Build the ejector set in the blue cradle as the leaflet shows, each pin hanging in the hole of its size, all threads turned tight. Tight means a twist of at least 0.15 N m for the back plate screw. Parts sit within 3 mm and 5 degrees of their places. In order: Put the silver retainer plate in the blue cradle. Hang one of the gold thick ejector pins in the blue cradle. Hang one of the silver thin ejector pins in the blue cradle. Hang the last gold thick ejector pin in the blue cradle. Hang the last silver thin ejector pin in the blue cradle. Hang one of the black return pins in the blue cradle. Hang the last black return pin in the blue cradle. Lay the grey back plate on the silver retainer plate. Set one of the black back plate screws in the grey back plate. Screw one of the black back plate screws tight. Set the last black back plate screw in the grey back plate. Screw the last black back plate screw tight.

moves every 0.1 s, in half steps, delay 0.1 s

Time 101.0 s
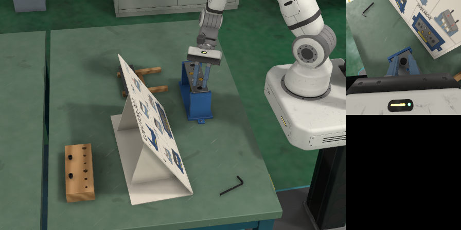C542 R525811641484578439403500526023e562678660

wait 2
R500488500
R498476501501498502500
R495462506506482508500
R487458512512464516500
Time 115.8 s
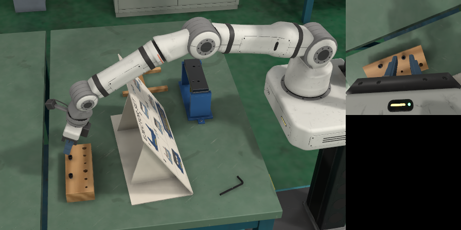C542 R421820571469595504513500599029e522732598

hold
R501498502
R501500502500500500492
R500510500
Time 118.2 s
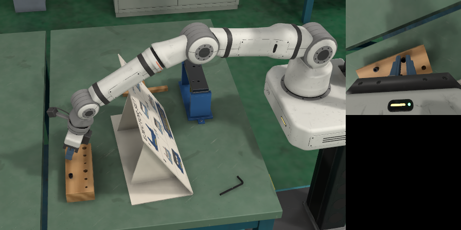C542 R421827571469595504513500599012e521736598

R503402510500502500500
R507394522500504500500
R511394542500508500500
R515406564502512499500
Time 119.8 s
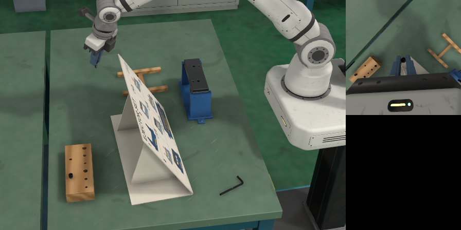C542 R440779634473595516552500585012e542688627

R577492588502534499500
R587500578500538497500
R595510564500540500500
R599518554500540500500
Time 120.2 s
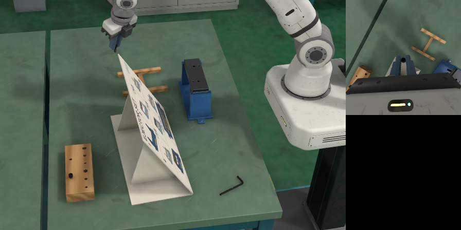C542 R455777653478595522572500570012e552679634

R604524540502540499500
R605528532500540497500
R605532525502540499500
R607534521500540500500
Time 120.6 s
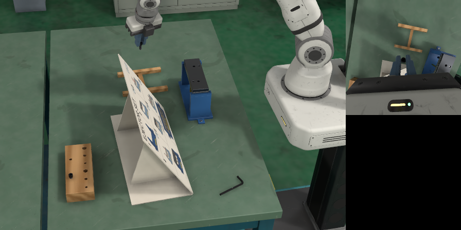C542 R477782662485595527589501546012e561673636

R607534518500540500500
R609534517499540498500
R609538519500540497500
R605540517502540499500
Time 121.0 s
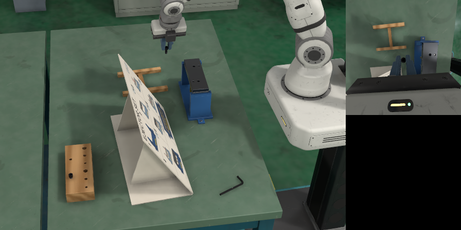C542 R499789666493595530598501519012e569669637

R592544514502536499500
R575546512500528500500
R548540507499518498500
R522530503
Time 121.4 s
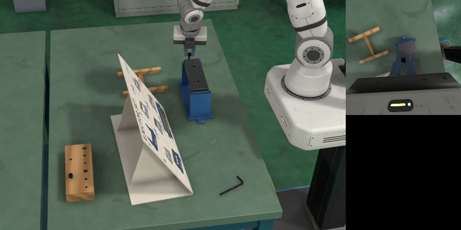C542 R518798669501595531600501494012e572668639

R507516500
R503506500500500500500
hold
hold
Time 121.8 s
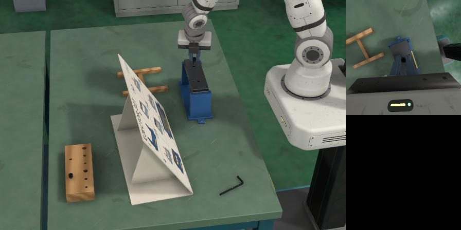C542 R521803670503595531600500490012e570669640

R497506500
R496512501
R497516502
R500516503
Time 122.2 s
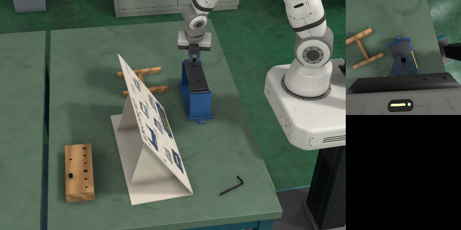C542 R521804670503595531599500490012e568669640

R500516500
R500514500
R500512500
R500510500500500500510
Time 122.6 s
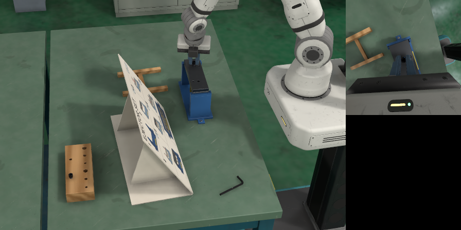C542 R521807670503595531599500490012e565671641

R500506500500500500509
hold
hold
hold
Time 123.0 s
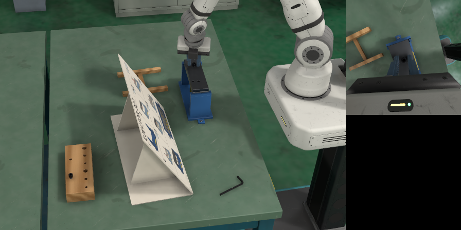C542 R521809670503595531599500490021e564672641

hold
R500498500498500501500
R500498500494500502500
R500496500487500502500
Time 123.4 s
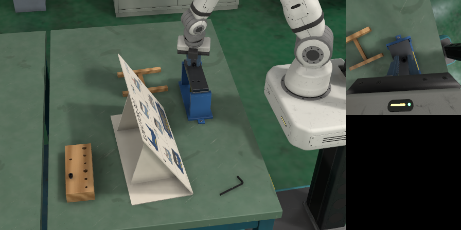C542 R521808670503595530599500490021e564672641

R500496497481500501500
R500494497476500501500
R500494497474500502500
R500494497474500502500
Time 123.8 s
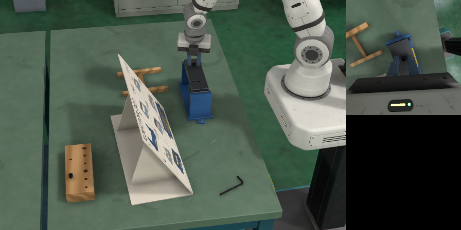C542 R521808670502598518599500490021e567671644

R500494497477500502500
R499494498482500503500
R499496498490500503500
hold
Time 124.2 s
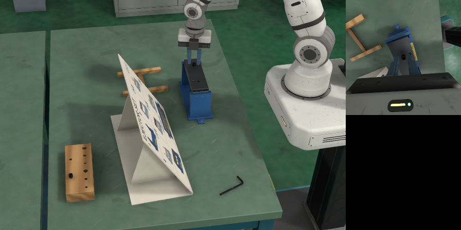C542 R521806670500600503599500490021e569670648

R500498500497500500500
hold
R500500500
hold
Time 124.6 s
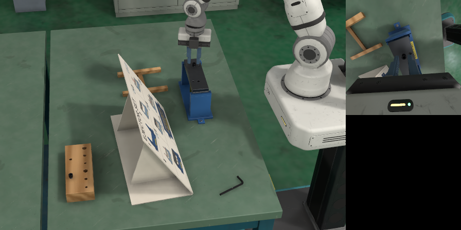C542 R521806670500600500599500490021e569670649

hold
hold
R503502500
hold
R502500499
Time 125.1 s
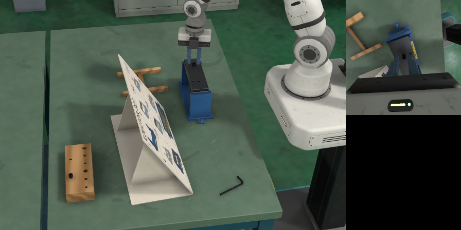C542 R521806669500600500599500490021e569670649

hold
hold
R500504500
R500508503
R500510503
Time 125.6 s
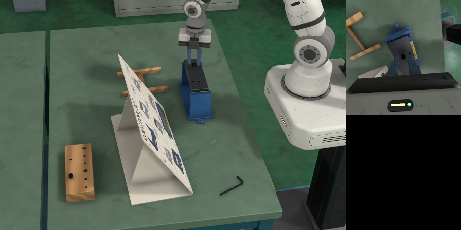C542 R521807669500600500599500490021e569670649

R501510502
hold
R500502500
hold
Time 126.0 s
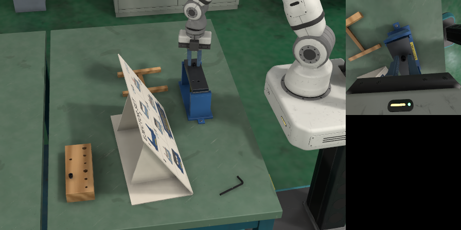C542 R521808670500600500599500490021e568671649

R500500500500500500479
hold
hold
hold
hold
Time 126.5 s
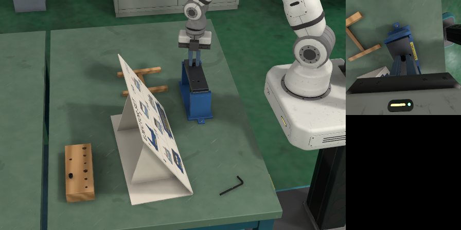C542 R521809670500600500599500490012e568671649

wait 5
R498498501
hold
hold
R498498501500544500500
R498498501500588500500
R498498501502610499500
R498498501502612499500
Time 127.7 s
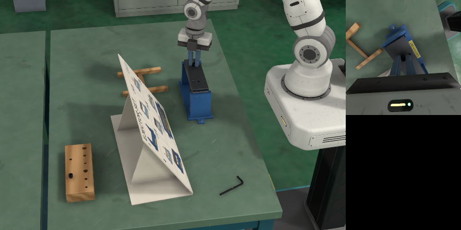C542 R521809670500600500592500461012e568671650

R498498501501612502500
R498498501501612502500
R498498501500612500500
R498498501500610500500
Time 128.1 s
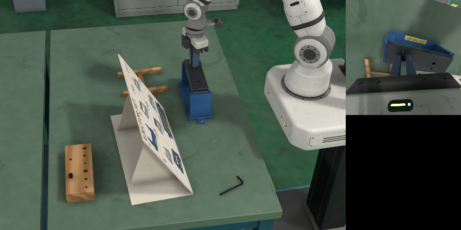C542 R521809670500600500536500407012e568671649

R498498501502610499500
R498498501502610499500
R498498501501610502500
R498498501501610502500
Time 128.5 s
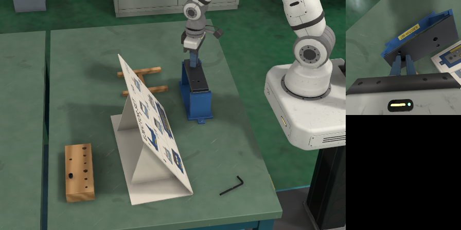C542 R521809670501600500459500409012e567672650

R498498501501610502500
R498498501500610500500
R498498501500612500500
R498498501500612500500
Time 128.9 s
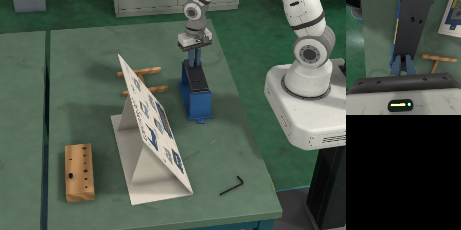C542 R521809670500600500406500466012e567672650

R498498501503610500500
R498498501503610500500
R498498501500610500500
R498498501500610500500
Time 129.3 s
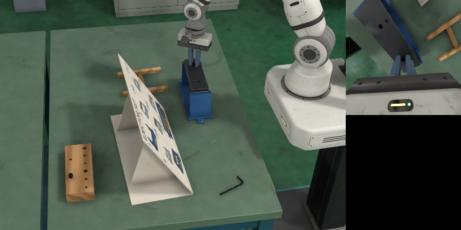C542 R521809670500600500410500543012e567672649

R498498501501610502500
R498498501503610500500
R498498501503610500500
R498498501500604500500
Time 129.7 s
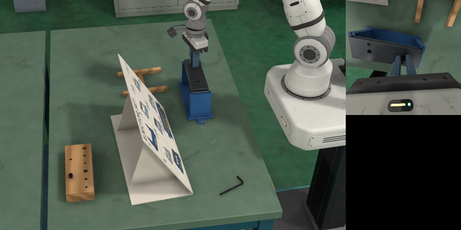C542 R521809670500600500468500595012e567672650

R498498501501566502500
R498498501501526502500
hold
R498498501500500500500
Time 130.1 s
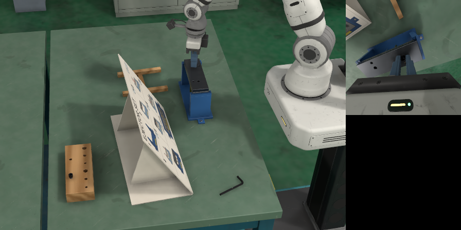C542 R521809670500600500517500599012e567672650

hold
hold
R498498501500498500510
R498498501500498500506
hold
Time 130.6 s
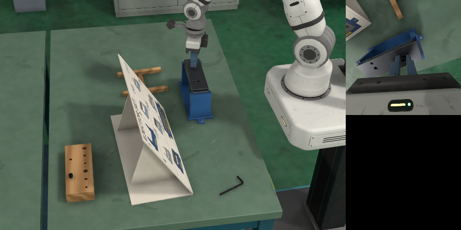C542 R521809670500600500517500599019e567672650

R500500500
R500500500500492500500
R500500500500454500500
R500500500500414500500
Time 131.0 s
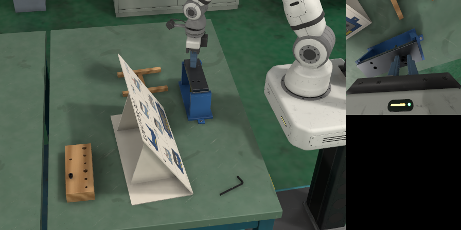C542 R521809670500600500512500599018e567672650

R500500500500392500500
R500500500498386501500
R500500500498386501500
R502500499500386500500
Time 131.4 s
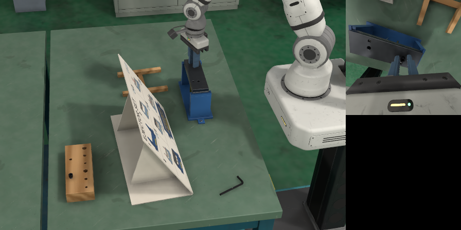C542 R521809670500600500439500579018e567672650

R502500499500386500500
R500500500500386500500
R501500502500386500500
R500498500500386500500
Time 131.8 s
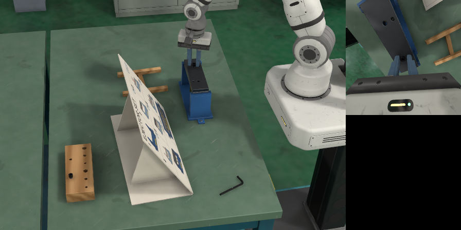C542 R521809670500600500400499510018e567672649

R500498500499386498500
R500500500499386498500
R500500500500386500500
R500500500498386501500
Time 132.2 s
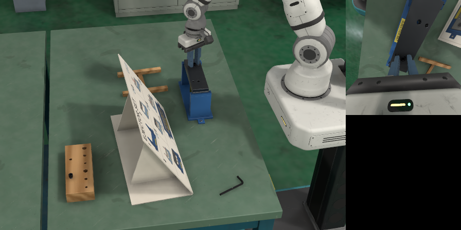C542 R521809670500600500425500434018e567672649

R500500500500386500500
R500500500500386500500
R500500500500386500500
R500498500500386500500
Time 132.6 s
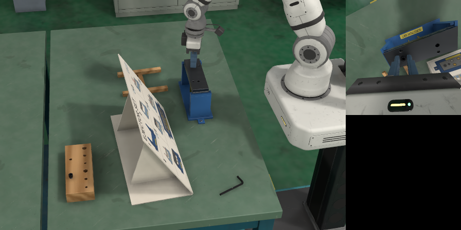C542 R521809670500600500498500400018e567672649

R501500502500386500500
R500500500500386500500
R502500499500386500500
R500498500500386500500
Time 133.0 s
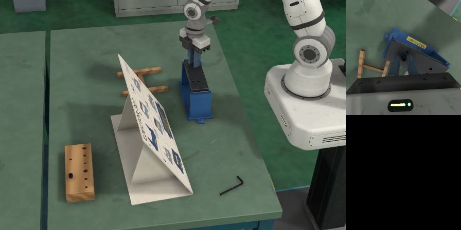C542 R521809670500600500572500430018e567672650

R500498500500386500500
R500500500500386500500
R500500500500386500500
R500500500500386500500
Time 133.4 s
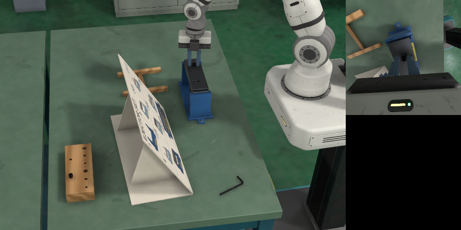C542 R521809670500600500600500505018e568671649

R500500500500386500500
R500500500500392500500
R500500500500430500500
hold
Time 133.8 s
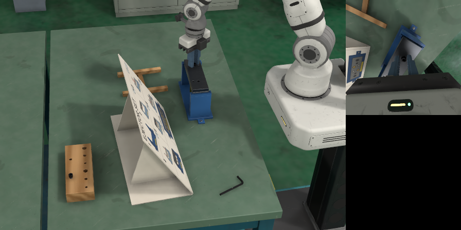C542 R521809670500600500567500574018e567672649

hold
R500500500500500500482
hold
hold
hold
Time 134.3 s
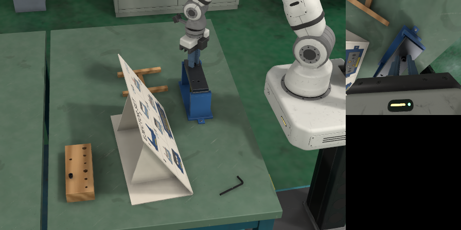C542 R521809670500600500564500577014e567672649

R500498500500508500500
R500498500500546500500
R500500500500588500500
R500500500500610500500
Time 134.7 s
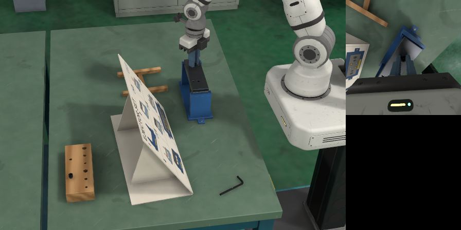C542 R521809670500600500573500568012e567672649

R499500498500614500500
R499500498500614500500
R499500498500614500500
R499500498500614500500
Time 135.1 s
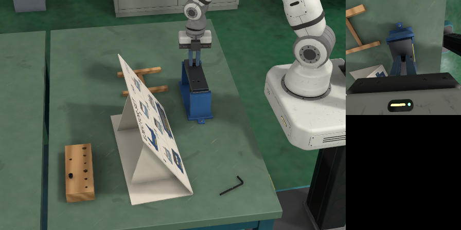C542 R521809670500600500600500495012e567672650

R497500500500614500500
R496500498500614500500
R496500498500614500500
R496500501501614502500
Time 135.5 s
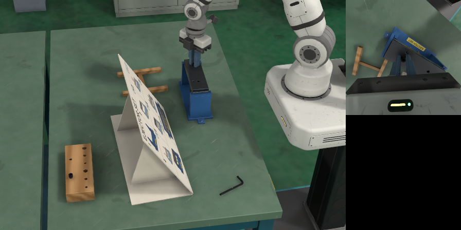C542 R521809670500600500564500423012e567672650

R496500501501614502500
R496500501501614502500
R496500501500614500500
R496500501501614502500
